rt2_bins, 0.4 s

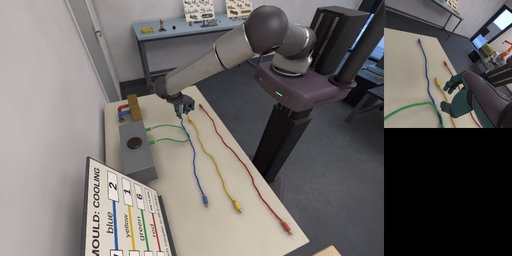R 496 -107 105, 0 0 -100, -81 -58 0, 25, tips 15 27 124, 23 67 126, 6 67 125, -10 40 66, -21 39 60. Base. Camera 673 516 648, -24 -67 -70, -94 35 -1

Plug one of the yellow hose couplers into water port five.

0 104 113 118 128 127 75 188 128 128 128 128 128 128 128 128 128 128 128 128 128 128 128 128 128 128
